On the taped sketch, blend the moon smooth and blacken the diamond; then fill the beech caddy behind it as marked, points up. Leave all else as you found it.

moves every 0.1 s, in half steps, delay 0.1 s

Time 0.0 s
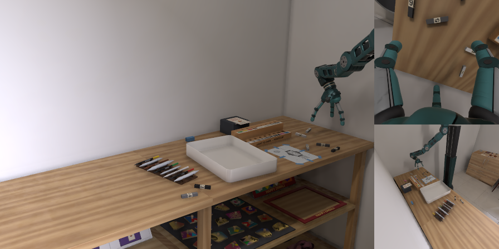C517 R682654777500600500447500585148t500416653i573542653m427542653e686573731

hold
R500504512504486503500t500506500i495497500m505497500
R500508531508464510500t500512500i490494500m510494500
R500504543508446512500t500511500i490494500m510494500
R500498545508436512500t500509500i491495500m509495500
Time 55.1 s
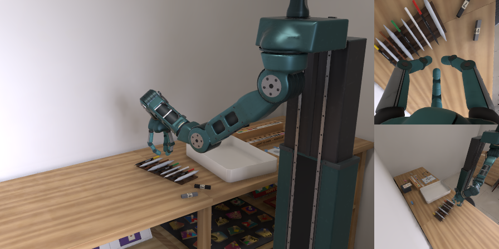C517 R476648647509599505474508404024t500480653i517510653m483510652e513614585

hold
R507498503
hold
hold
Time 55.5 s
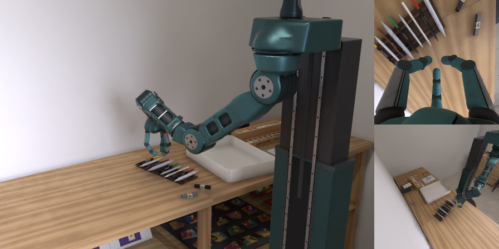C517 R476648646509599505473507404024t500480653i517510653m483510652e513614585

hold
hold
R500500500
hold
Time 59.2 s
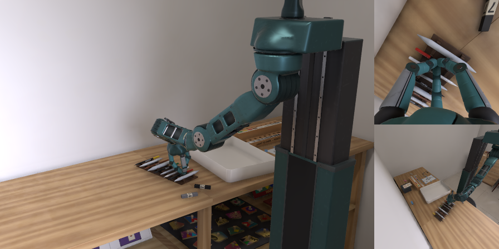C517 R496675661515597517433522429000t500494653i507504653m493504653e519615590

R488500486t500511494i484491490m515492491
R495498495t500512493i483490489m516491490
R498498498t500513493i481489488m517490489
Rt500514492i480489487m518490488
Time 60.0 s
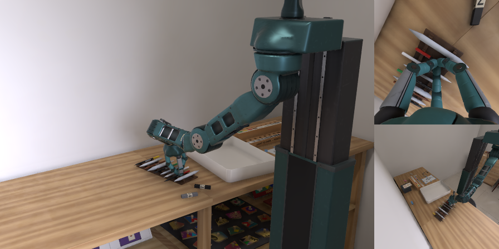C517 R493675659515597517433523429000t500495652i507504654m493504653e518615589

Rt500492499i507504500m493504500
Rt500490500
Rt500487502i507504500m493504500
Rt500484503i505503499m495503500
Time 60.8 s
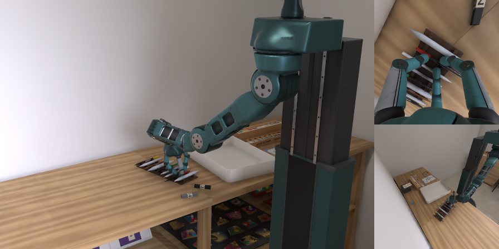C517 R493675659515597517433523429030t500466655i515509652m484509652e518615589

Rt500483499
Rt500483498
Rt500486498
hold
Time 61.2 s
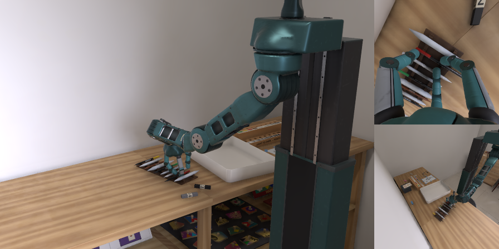C517 R493675659515597517433523429044t500445654i516509652m484509652e518615589

R500498500t500496499
R500492500
R498484498
R488488486
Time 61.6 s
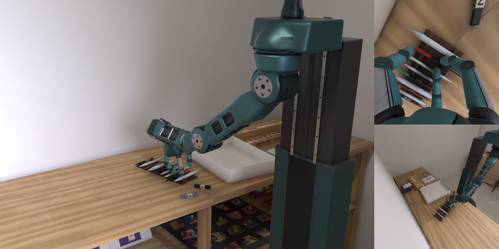C517 R493674659515597517433523429048t500439653i516509652m484509652e518615588

R477496473
R471500468
R469498468
R471498468
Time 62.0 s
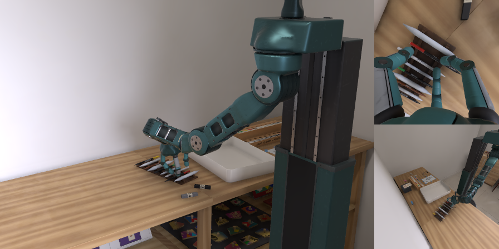C517 R488673653515597517433523429048t500439652i516509652m484509652e515616585

R473498472
R485498483
R493498493
hold
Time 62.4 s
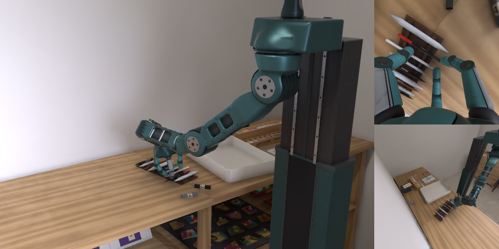C517 R484673648515597517433523429048t500439652i516509652m484509652e513616583

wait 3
R500500500
hold
hold
R500502500
R502506498
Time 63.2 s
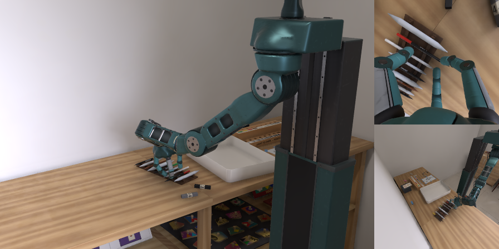C517 R484673648515597517433523429048t500439652i516509652m484509652e513615583

R502514498
R502520498
R500520500
R500516500
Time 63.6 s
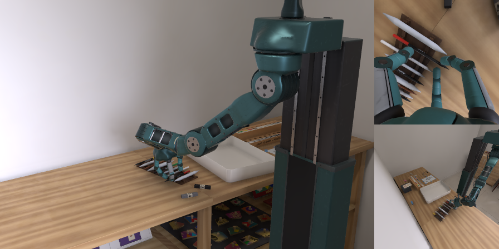C517 R484677648515597517433523429048t500439652i516509652m484509652e513615583

R500508500500498500500
hold
hold
Ri493496500m507496500
hold
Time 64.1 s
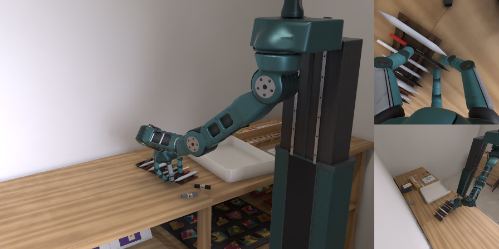C517 R484678648515597517434523428048t500439652i516509652m485509652e513615583

Ri492495499m508495499
Ri494496498m506497498
Ri490494496m510494496
Ri490494496m511494495
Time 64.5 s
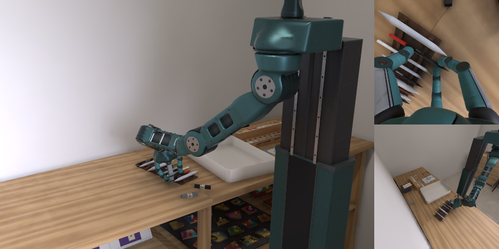C517 R484678648515597517434523428040t500439652i510506653m490506653e513615583

Ri489494496m511493495
Ri488493494m513492493
Ri486492491m514492491
hold
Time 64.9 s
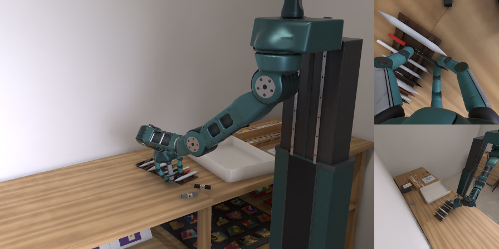C517 R484678648515597517434523428039t500439652i509505654m491505654e513615583

hold
R500474500
R503446505502500498500
R522434525515498497500
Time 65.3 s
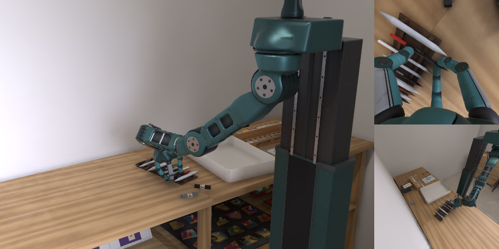C517 R484674648515597517434523428038t500439652i509505653m491505653e514616583

R542434545529494495500
R559436556536492495500
R566438561538490493500
R566442559538490495500
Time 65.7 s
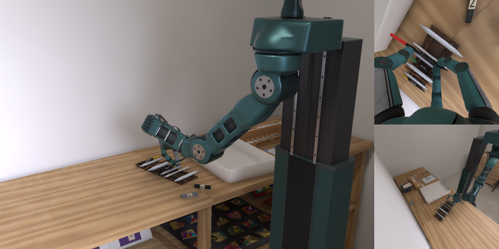C517 R494659659517591538438540432038t500439652i509505653m491505653e522624580

R559448552536490495500
R549456544529492495500
R536466533523494496500
R521482518
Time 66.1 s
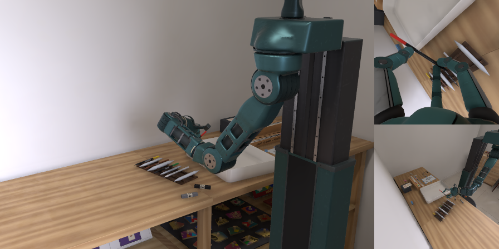C517 R506648670517579559444557440038t500439652i509505653m491505653e530630578

hold
R500500500502500500500
hold
hold
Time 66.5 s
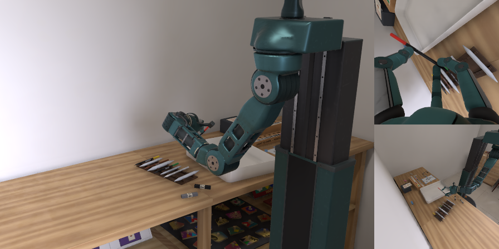C517 R508647671517577562445560441038t500439652i509505653m491505653e531630577

hold
B496500500
B488500500
B479500501
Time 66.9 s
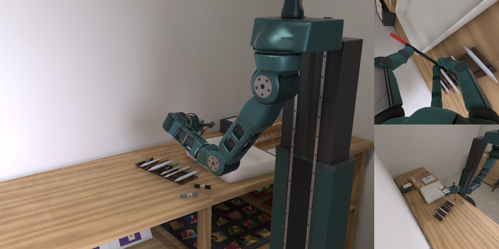C517 R509647672517576562445560442038t500439652i509505653m491505653e532630579

B470500502
B462500502
B455500502
B450500502
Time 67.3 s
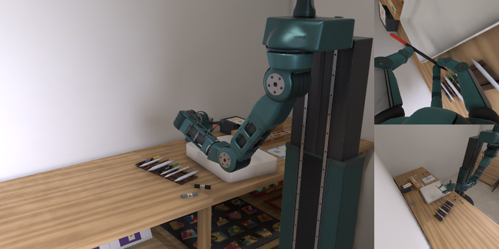C517 R522647682517576562445560442038t500439652i509505653m491505653e545630588

B444500502
B439500502
B435500502
B433500501
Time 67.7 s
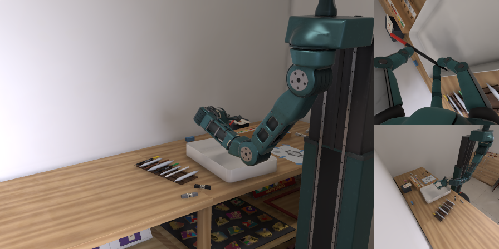C517 R543647697517576562445560441038t500439652i509505653m491505653e566630603

B431500501
B430500501
B430500501
B432500501
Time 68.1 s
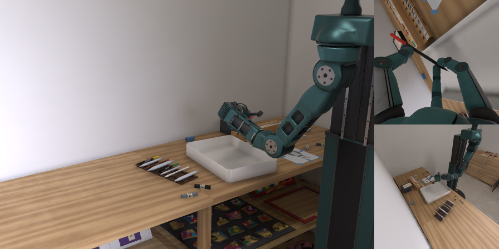C517 R567647715516576562445560441038t500439652i509505653m491505653e591630621

B435500501
B439500501
B444500501
B450500501
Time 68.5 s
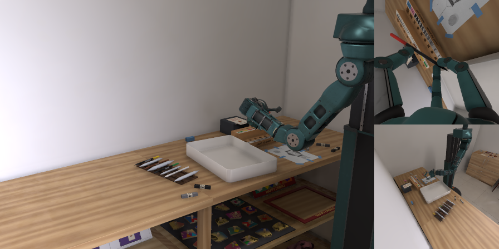C517 R589647731516577562445559441038t500439652i509505653m491505653e612630637

B456500501
B463500500
B471500500
B479500500
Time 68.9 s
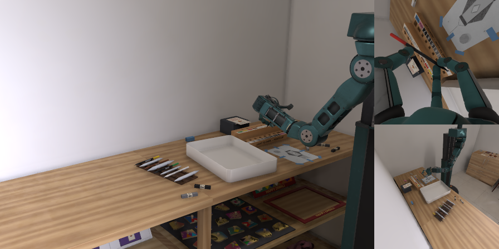C517 R602647741516577562445559441038t500439652i509505653m491505653e626630647

B488500500
hold
hold
hold
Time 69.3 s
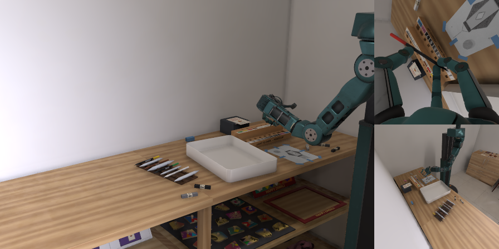C517 R604647743516577562446559441038t500439652i509505653m491505653e628630649

hold
hold
hold
hold
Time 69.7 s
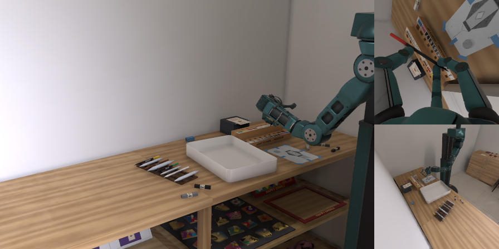C517 R604647743516577562446560441038t500439652i509505653m491505653e628630649

hold
R523520496512488490500
R550542493526474481500
R574558488536464472500
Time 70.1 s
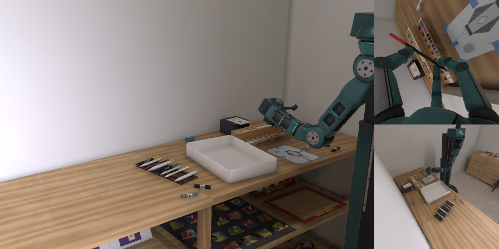C517 R609651742515569570456568442038t500439652i509505653m491505653e635636642

R585562484541458469500
R581556481532456469500
R573546479522458470500
R550550481512470478500
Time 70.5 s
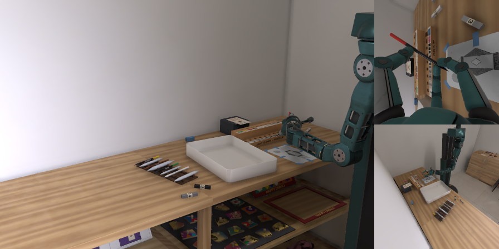C517 R626662739504548588491587452038t500439652i509505653m491505653e655644623

R527558485503484486500
R509548494501494494500
R502534498500498498500
R500518500
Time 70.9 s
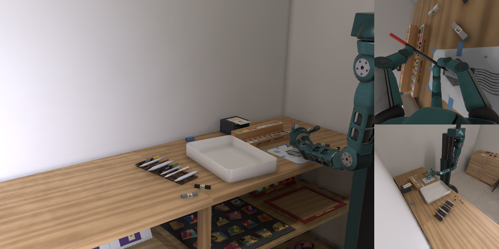C517 R629672737500547588500588453038t500439652i509505653m491505653e657644620

hold
hold
hold
R500500502
hold
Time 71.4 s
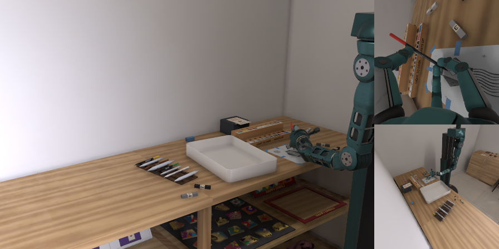C517 R629673737500547588500588453038t500439652i509505653m491505653e657644620

hold
hold
R500504500
R500508500
R500510500
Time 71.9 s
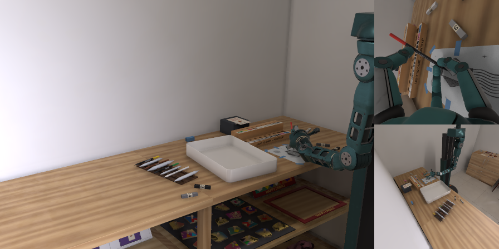C517 R629674737500547588500588453038t500439652i509505653m491505653e657644621

R500512500
R500510500
R500510500
R500510502
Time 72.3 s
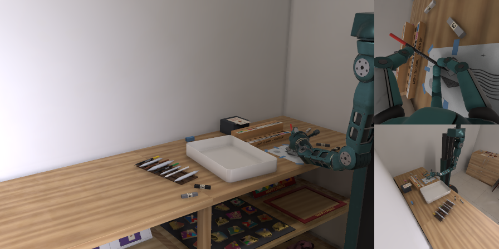C517 R629676737500547588500588453038t500439652i509505653m491505653e656644621

R499508504
R501506504
R501506504
R501504506
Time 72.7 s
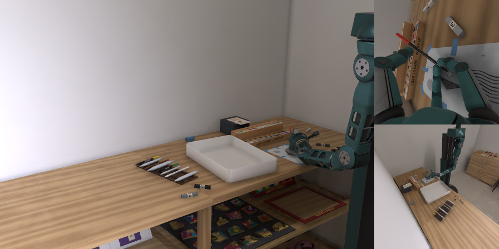C517 R629678738500547588500588453038t500439652i509505653m491505653e656644623

R501502506
R500500498
R500500490
R495502495
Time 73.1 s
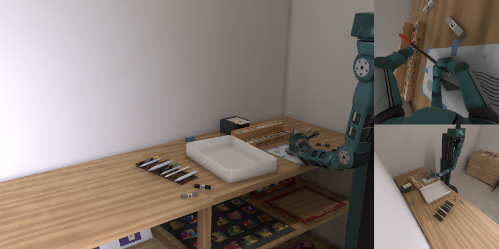C517 R630678738500547588500588453038t500439652i509505653m491505653e656644622

R493502503
R501500504
R510500500
R506500499
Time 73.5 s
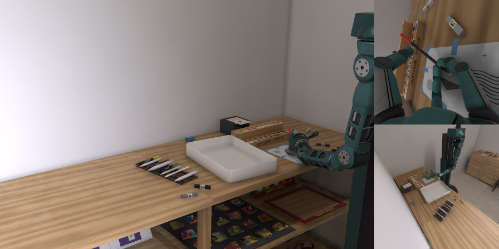C517 R630678738500547588500588453038t500439652i509505653m491505653e656644623

R498500500
hold
hold
hold
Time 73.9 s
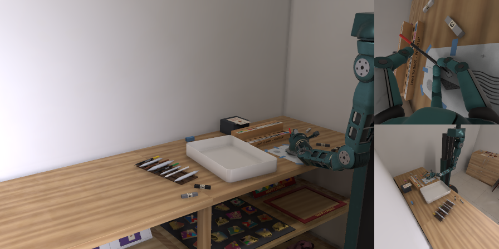C517 R630678738500547588500588453038t500439652i509505653m491505653e656644623

hold
hold
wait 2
R492500509
R488500512
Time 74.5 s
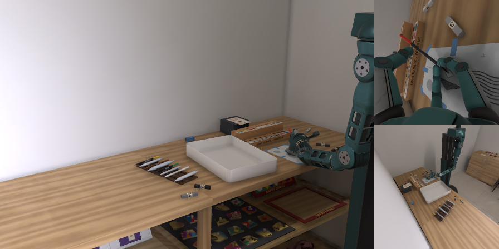C517 R629678738500547588500588453038t500439652i509505653m491505653e655644623

R491500502
R500500488
R502500480
R502500480
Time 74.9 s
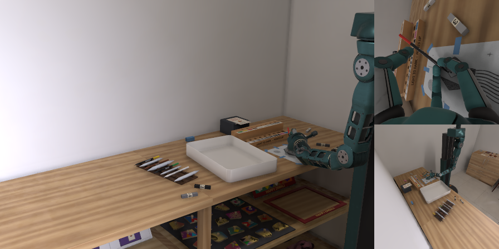C517 R628678738500547588500588453038t500439652i509505653m491505653e656644622

R501500496
R502502513
R502502521
R501500518
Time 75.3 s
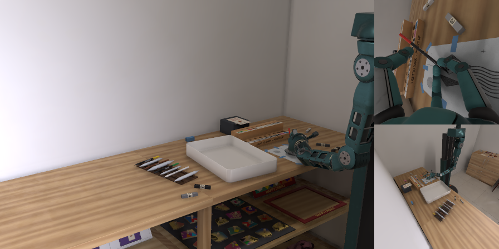C517 R629678738500547588500588453038t500439652i509505653m491505653e655644623

R499498504
R500500488
R500500478
R502500480
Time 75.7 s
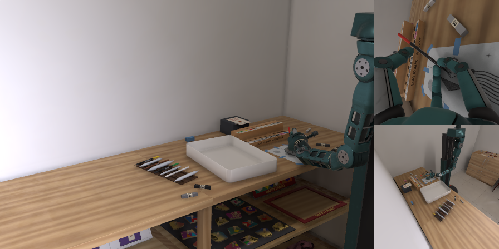C517 R629678738500547588500588453038t500439652i509505653m491505653e656644622

R501500496
R502502513
R502502521
R501500518
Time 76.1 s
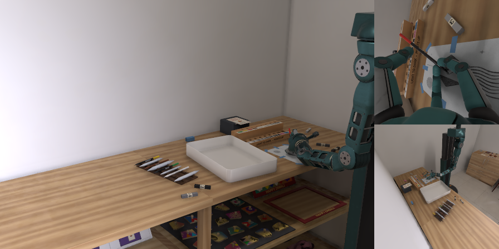C517 R629678738500547588500588453038t500439652i509505653m491505653e655644623

R499500504
R500500488
R502500480
R502500480
